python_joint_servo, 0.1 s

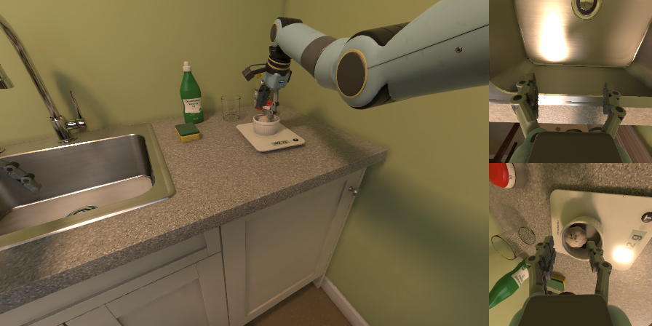R joints 61 17 42 13 -83 77, 709 -419 999, 34 -1 -94, -94 0 -34, 57. L joints 50 0 59 0 -108 0, 615 241 950, 0 0 -100, 0 -100 0, 104. Torso joints 508. Camera 151 -42 1208, 75 -40 -53, -47 -88 0
right.servo_j([1.067, 0.299, 0.732, 0.224, -1.456, 1.352])
right.gripper.move(0.057)
left.servo_j([0.874, 0.000, 1.034, 0.000, -1.891, -0.001])
left.gripper.move(0.104)
torso.move(0.508)

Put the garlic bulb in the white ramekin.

right.servo_j([1.075, 0.299, 0.737, 0.222, -1.469, 1.353])
left.servo_j([0.875, 0.000, 1.033, 0.000, -1.890, -0.001])
